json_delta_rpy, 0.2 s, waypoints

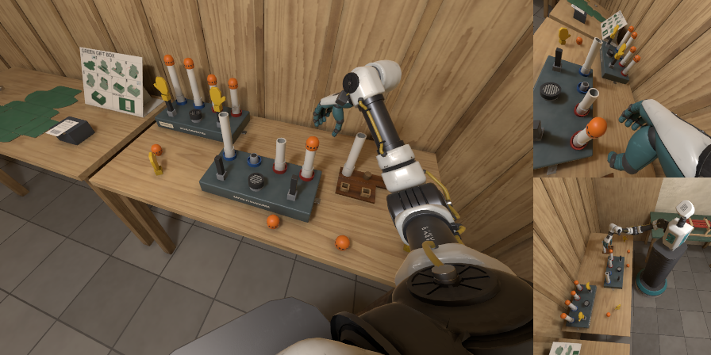R 533 -468 281, 0 0 -100, 98 21 0, 55, tips 15 12 124, 21 82 126, 4 82 125, -13 82 122, -28 83 109. Base. Head -25 48. Camera 66 -38 721, 60 -28 -75, -42 -91 0

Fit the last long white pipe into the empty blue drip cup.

{"arm": {"position": {"x": -7.1, "y": -57.4, "z": -7.2}, "rotation": {"roll": -0.1, "pitch": -0.4, "yaw": -4.0}, "thumb": {"thumb_x": -0.6, "thumb_y": -0.2, "thumb_z": 0.1}, "index": {"index_x": 0.0, "index_y": -0.2, "index_z": 0.0}, "middle": {"middle_x": 0.1, "middle_y": 0.7, "middle_z": -0.1}, "ring": {"ring_x": 0.0, "ring_y": 0.2, "ring_z": 0.0}, "little": {"little_x": 0.1, "little_y": 0.9, "little_z": 0.0}}}
